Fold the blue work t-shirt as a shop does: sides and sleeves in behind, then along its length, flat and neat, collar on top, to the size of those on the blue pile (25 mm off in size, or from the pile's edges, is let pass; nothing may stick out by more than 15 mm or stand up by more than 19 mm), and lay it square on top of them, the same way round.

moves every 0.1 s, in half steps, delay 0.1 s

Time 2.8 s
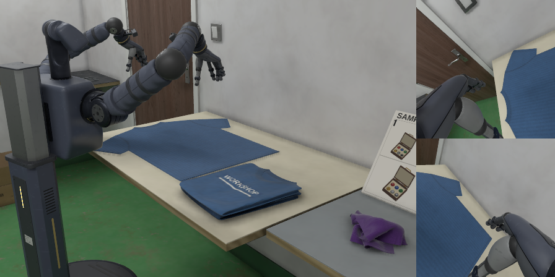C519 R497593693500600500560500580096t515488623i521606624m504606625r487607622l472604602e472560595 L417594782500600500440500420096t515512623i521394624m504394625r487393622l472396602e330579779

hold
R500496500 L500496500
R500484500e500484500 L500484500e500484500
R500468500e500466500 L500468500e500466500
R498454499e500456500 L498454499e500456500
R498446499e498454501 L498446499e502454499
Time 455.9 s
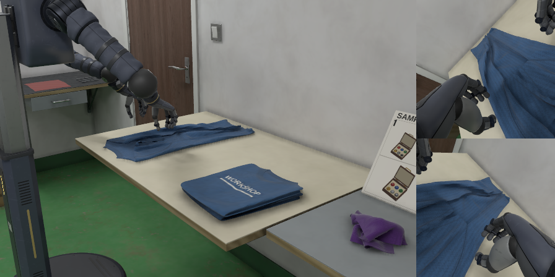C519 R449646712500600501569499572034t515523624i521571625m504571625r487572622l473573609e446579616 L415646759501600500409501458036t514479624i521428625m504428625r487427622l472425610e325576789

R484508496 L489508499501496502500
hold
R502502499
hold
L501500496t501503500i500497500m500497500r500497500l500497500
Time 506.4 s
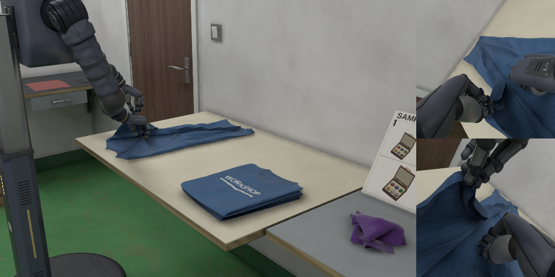C519 R423668749520597514579476557001t514535625i520551626m504552626r487552622l472553610e413600654 L413645771502600500401502487000t515462626i522448626m503449626r487453622l472451609e319565797

Rt501490499i501516499m500513499r501509499l502509499
Rt500493500i501510500r500508499l501506499
Ri500505500m500505500
Rr500503500
Rl500501500
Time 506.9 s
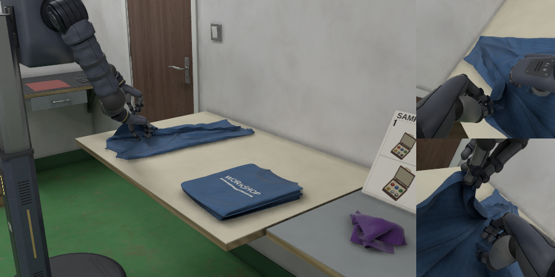C519 R423668749520597514579476557025t515527624i521567625m504567625r488566621l472569609e413600654 L413645771502600501401502487000t515462626i522448626m503449626r487453622l472451609e319565797

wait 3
R499496498
R499490498
R499484498
R499476498
R501472496
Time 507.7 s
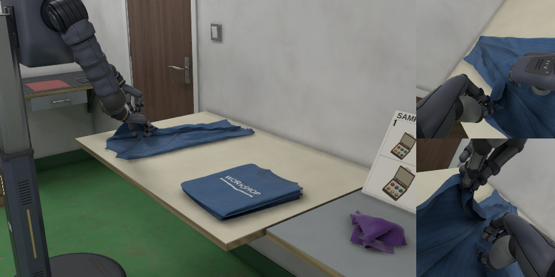C519 R422665749520597514579476556025t515527624i521567625m504567626r488567621l472569609e414600653 L413645771502600500401502487000t515462626i522448626m503449626r487453622l472451609e319565797

R499470496
R500472492499500502500
R502472485495498505500
R503472474494494508500
R505472464494494508500
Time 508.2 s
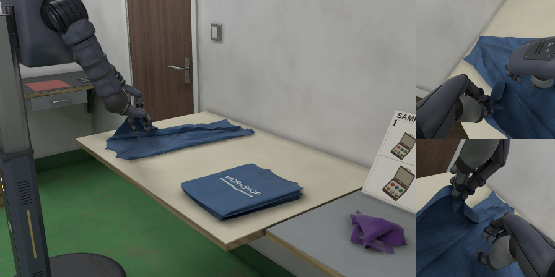C519 R423657746517598512579479558025t515527624i521567625m504567626r488567621l472569609e418600647 L413645771502600500401502487000t515462626i522448626m503449626r487453622l472451609e319565797

R506472455494494508500e534492458
R507474448494494508500
R510478445494494508500
R510482445494494510500
R509486448494494508500
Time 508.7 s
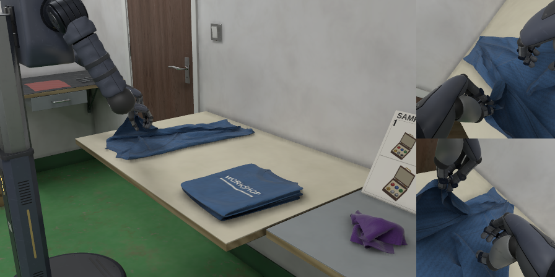C519 R424650732509599507576489564025t515527624i521567625m504567626r488567621l472569609e426597634 L413645771502600500401502487000t515462626i522448626m503449626r487453622l472451609e319565797

R509492448493494506500
R510496447493494506500e525482454
R510496445493494506500e527478453
R510494445493494506500e524476452
R511496443494494508500e522476451
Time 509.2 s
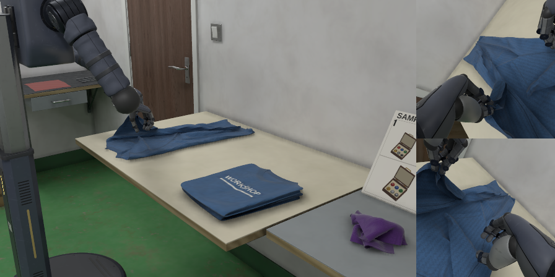C519 R427648717503600502573497568025t515527624i521567625m504567626r488567621l472569609e433592620 L413645771502600500401502487000t515462626i522448626m503449626r487453622l472451609e319565797

R513496442493494506500e521474447
R513496441493494506500e519470447
R512498439493494506500e519466447
R514498436493494506500e518462445
R516498436495494505500e518458443
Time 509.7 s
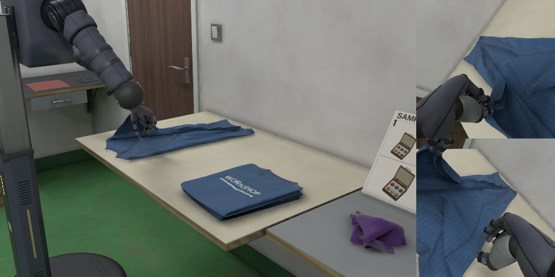C519 R430647700497600496569505572025t515527624i521567625m504567626r488567621l472569609e438583605 L413645771502600501401502487000t515462626i522448626m503449626r487453622l472451609e319565797

R518498435495494505500
R517498433493494506500
R516500431493494506500
R512500447495494505500
R505500474
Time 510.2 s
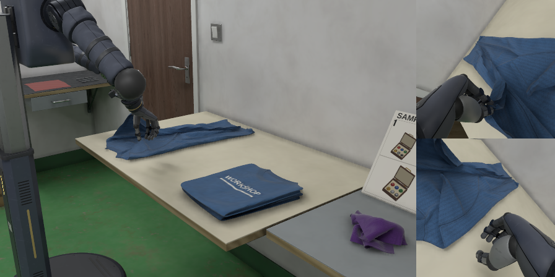C519 R434647682492599490564513576025t515527624i521567625m504567626r488567621l472569609e441571591 L413645771502600500401502487000t515462626i522448626m503449626r487453622l472451609e319565797

L500500500
hold
hold
hold
hold
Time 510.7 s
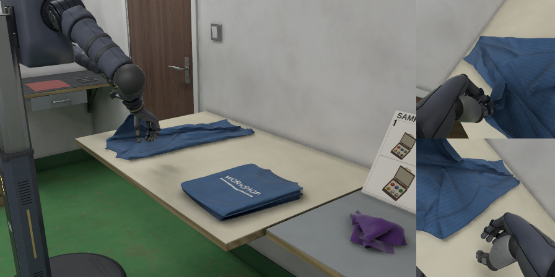C519 R435647680491599490563514576025t515527624i521567625m504567626r488567621l472569609e441570591 L413645771502600501401502487000t515462626i522448626m503449626r487453622l472451609e319565797

R513500486 L504490491499496498500
R524500473 L508480483499492498500
R528500467 L509478479499490498500
R528500467 L510478476499490498500
R527500470 L510480476501492498500
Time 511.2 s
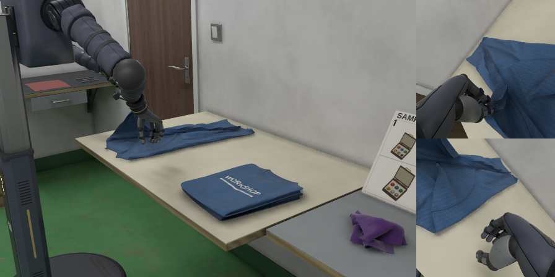C519 R440647673491599490563514576025t515527624i521567625m504567626r488567621l472569609e442564586 L415640767503600500402503480000t515462626i522448626m503449626r487453622l472451609e320567796

R526500472 L508484477502492499500
R524500473 L508486477500490500500
R524500473 L510488476499490498500e515510494
R522500475 L510492475499492498500
R521498478 L509494473501492498500
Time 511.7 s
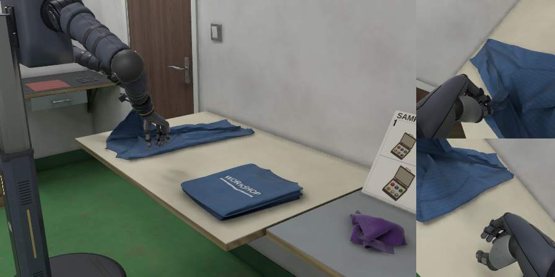C519 R447647666491599490563514576025t515527624i521567625m504567626r488567621l472569609e442557581 L417637760505600501404505472000t515462626i522448626m503449626r487453622l472451609e323570793

R519498478 L509498473501490498500
R518500481 L509500473501490498500
R516500483498500501500 L510502468499492498500
R513500486 L509502466499492498500
R511500487 L509504466502490499500
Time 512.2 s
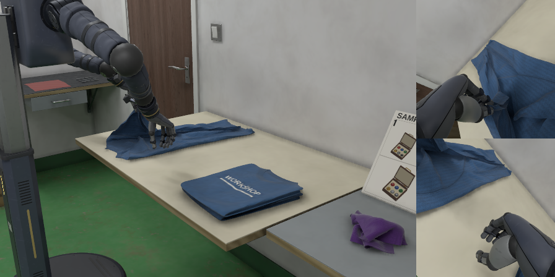C519 R452647661491599489563514576025t515527624i521567625m504567626r488567621l472569609e442553579 L420637752507600502407507464000t515462626i522448626m503449626r487453622l472451609e328577788

R508500490 L509504466502490499500
R504500493 L509504466501492498500
R503500495 L509506464501492498500e522520475
L509508464501492498500e524520475
L510506468501490498500
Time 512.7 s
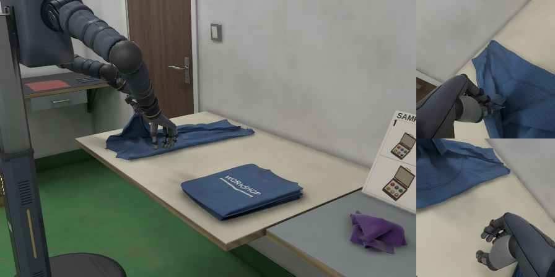C519 R453647659491599489563514576025t515527624i521567625m504567626r488567621l472569609e442551578 L423638743508600504411509456000t515462626i522448626m503449626r487453622l472451609e334583781

L511508470501490498500
L511508470501492498500
L509510471501492498500
L507510473501494498500
L508512475501494498500
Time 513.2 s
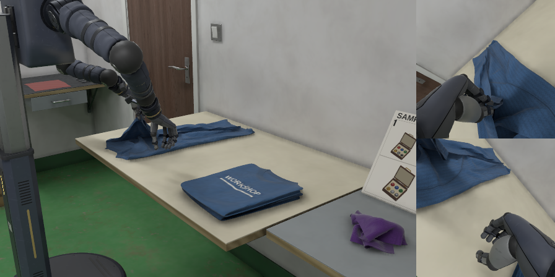C519 R453647659491599489563514576025t515527624i521567625m504567626r488567621l472569609e442551578 L426641734510599506415512449000t515462626i522448626m503449626r487453622l472451609e339589773

L508514477501492498500
L510516476501492498500
L510520476501494498500e518512474
L508522477501494498500
L509522479501494498500
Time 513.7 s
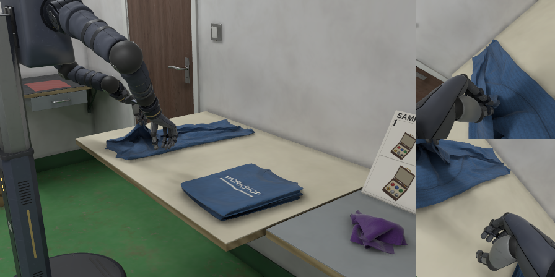C519 R453647659491599489563514576025t515527624i521567625m504567626r488567621l472569609e442552578 L428646728512599508419514444000t515462626i522448626m503449626r487453622l472451609e343593765

L508524477501494498500
L507524479501492498500
L507526481501492498500
L508524483501494498500
L505516488
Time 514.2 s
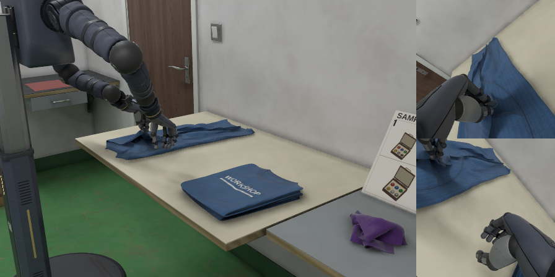C519 R453647659491599489563514576025t515527624i521567625m504567626r488567621l472569609e442552578 L431652723513599510423517439000t514462626i522448626m503449626r487453622l472451609e345597757

hold
hold
hold
hold
L506500498502498499500
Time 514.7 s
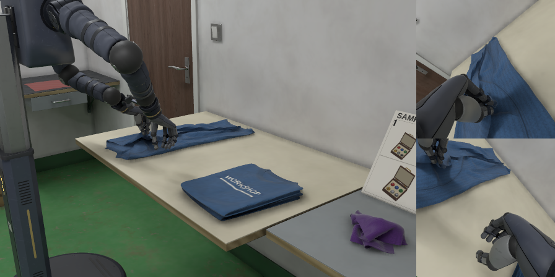C519 R453647659491599489563514576025t515527624i521567625m504567626r488567621l472569609e442551578 L431653722513599510423517438000t514462626i522448626m503449626r487453622l472451609e346597756

L512500497
L515500494500498500500
L513502494500496500500
L511504495
L511504495500498500500
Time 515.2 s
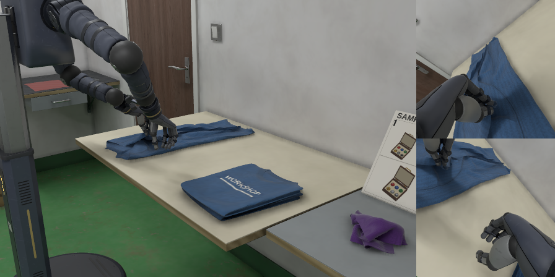C519 R453647659491599489563514576025t515527624i521567625m504567626r488567621l472569609e442551578 L434654721513598511425518437000t514462626i522448626m503449626r487453622l472451609e349597753

L510504497500498500500
L509504495500498500500
L507504496500496500500
L507504496e511496493
L505506496500498500500t503475491e511496495
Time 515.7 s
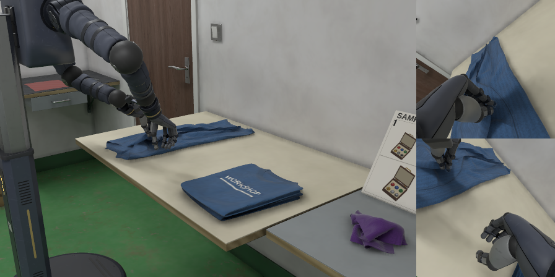C519 R453647659491599489563514576025t515527624i521567625m504567626r488567621l472569609e442551578 L437655720513598512426517435000t514462626i522448626m503449626r487453622l472451609e351597750

L505508496
L503510497500498500500
L503512497
L503514497
L503516497500498500500
